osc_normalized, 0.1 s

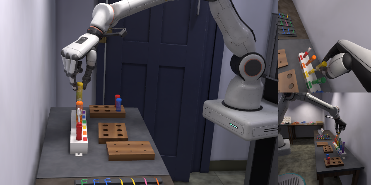R 734 -140 211, 4 1 -100, 92 39 4, 6, tips 22 48 176, 22 87 178, 9 64 89, -14 61 80, -31 59 72. Base. Camera 1148 1167 588, -43 -86 -28, -90 44 6

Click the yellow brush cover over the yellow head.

[0.000, -0.001, -0.038, 0.000, 0.000, 0.000, 1.00, 0.007, 0.044, -0.014, 0.009, -0.047, -0.021, 0.001, -0.003, 0.006, 0.000, 0.000, 0.000, 0.000, 0.000, 0.000, 0.000, 0.000, 0.000]
